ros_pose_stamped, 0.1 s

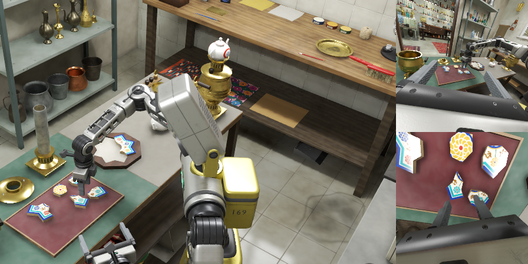R 455 -249 89, 1 -2 -100, -22 -97 2, 53. L 347 198 336, 39 -92 -7, -92 -39 2, 110. Base. Camera 247 1175 1461, -11 -79 -60, -99 7 9
right_pose: {position: {x: 0.4551, y: -0.2493, z: 0.0889}, orientation: {x: 0.994, y: -0.112, z: 0.008, w: 0.009}}
right_gripper: {position: 0.0527}
left_pose: {position: {x: 0.3474, y: 0.1976, z: 0.3364}, orientation: {x: 0.613, y: -0.400, z: 0.565, w: 0.382}}
left_gripper: {position: 0.1100}
base: {forward: 0.0000, left: 0.0000, turn_left: 0.000}

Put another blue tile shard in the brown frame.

right_pose: {position: {x: 0.4599, y: -0.2350, z: 0.0779}, orientation: {x: 0.994, y: -0.108, z: 0.002, w: 0.001}}
left_pose: {position: {x: 0.3471, y: 0.1974, z: 0.3365}, orientation: {x: 0.612, y: -0.400, z: 0.565, w: 0.382}}
